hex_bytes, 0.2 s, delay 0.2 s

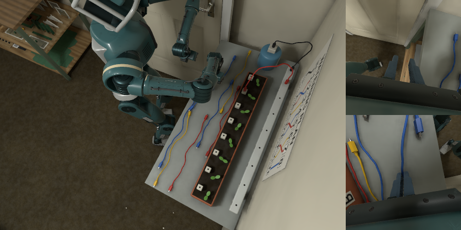R 63 1199 659, -6 97 -25, -84 9 53, 4. L -42 1122 830, 24 86 45, 88 0 -47, 26. Base. Camera 2026, -12 92 38, 99 13 0

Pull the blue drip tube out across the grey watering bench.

8387EF70381B9B47ACF31800800800800800800C27800800800
